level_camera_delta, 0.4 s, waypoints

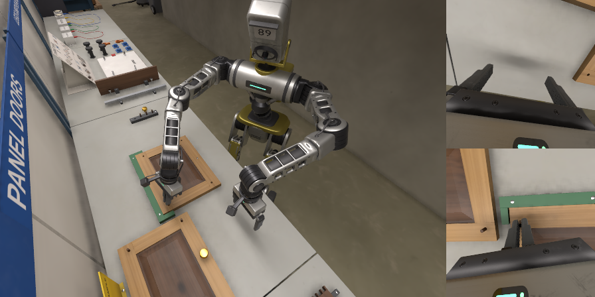R -211 770 434, -19 97 -18, -68 0 74, 6. L 89 711 354, 0 100 0, -54 0 84, 110. Base. Camera 825, 1 73 68, 100 -1 0

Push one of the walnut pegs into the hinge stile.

R500521501500500500494 L500500500
